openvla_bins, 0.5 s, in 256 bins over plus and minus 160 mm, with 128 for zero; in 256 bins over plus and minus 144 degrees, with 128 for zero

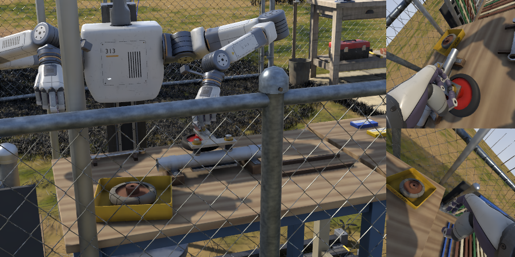R -364 -38 1502, 2 95 31, 17 30 -94, 45, tips 15 17 124, 24 76 126, 6 77 125, -10 40 66, -21 39 59. L 26 4 1737, 3 95 32, 36 -31 88, 4, tips 18 -33 106, 18 -60 108, 6 -43 65, -10 -41 57, -22 -41 52. Base. Camera 651, -2 -95 -31

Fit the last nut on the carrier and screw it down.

128 128 128 128 128 128 118 128 128 128 128 128 128 128 128 128 128 128 128 128 128 128 127 128 127 129 161 139 0 128 128 128 128 128 128 128 127 127 128 127 127 128 127 127 128 128 128
